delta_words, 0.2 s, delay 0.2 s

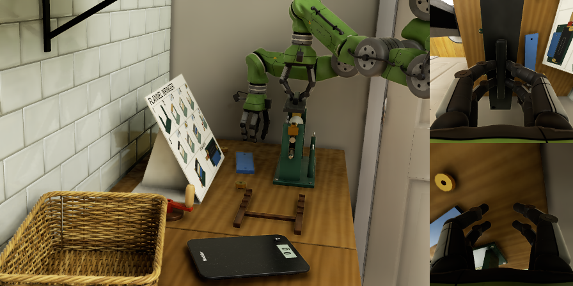R 157 494 1928, 0 100 0, 53 0 85, 42, tips 18 -29 146, 18 28 147, -18 29 146, -18 -29 146. L 254 306 1696, -2 100 -1, -98 -1 19, 9, tips 19 12 146, 18 -13 146, -18 -13 146, -18 12 146. Base. Camera 1442, 1 26 96, 100 -5 0

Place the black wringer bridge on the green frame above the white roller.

R right 0 close 1i500500500m500499500r500500500 L right 4 down 8 away 3 tipaway 0 close 9t500473485i500535477m500536478r500463476 B500500500
